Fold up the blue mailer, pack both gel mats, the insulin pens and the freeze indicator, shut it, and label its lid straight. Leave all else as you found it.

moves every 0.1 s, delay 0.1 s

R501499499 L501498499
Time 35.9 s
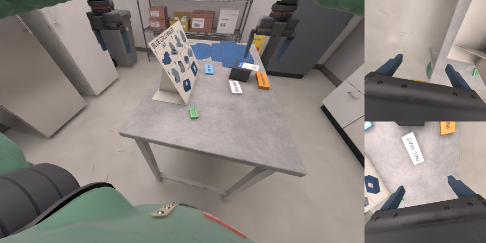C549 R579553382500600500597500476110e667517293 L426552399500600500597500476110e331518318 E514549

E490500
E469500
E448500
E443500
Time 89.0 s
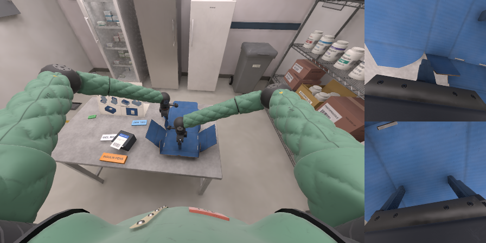C549 R496703374500600500509500600110e603584358 L467687419501600506491506401000e380562354 E500549

L499484459509500499500e480488490
L500491457509500499500e484497491
L501500456508500500500e483509490
L502506459508500499500e479527486
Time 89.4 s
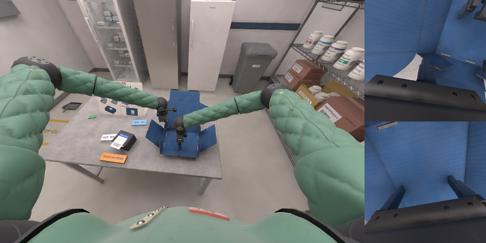C549 R496704375500600500509500600110e603584358 L466681404502598521492522403000e370555350 E500549

L500510466507500499500e482530487
L498511474505500500500
L500510485
R502507499 L501508494
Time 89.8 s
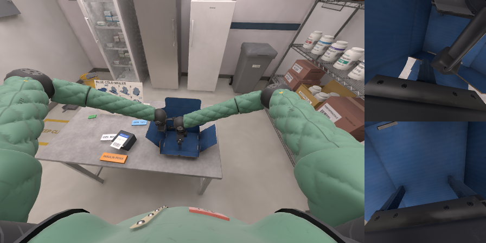C549 R496703375500600500509500600110e604584358 L466683390503595532492532406000e363563344 E500549

R506490498 L501505499500500500500
R511469497e515481499
R513453497e519471499
R513448496e520469498 L500504498
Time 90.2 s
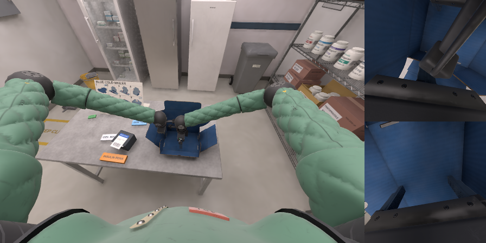C549 R499698374500600500509500600110e607580357 L466684388503595533492533406000e362564343 E500549

R515450494e520472496
R517454492e522473494
R525466485e528481489
R534478478e534488484
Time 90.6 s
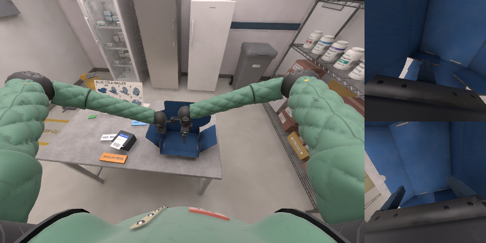C549 R505677372500600501509499600110e617566355 L466685388503594533492533406000e362564343 E500549

R540485473e538490480
R541491471e538493478
R538500473e532499479
R533506476e527503481
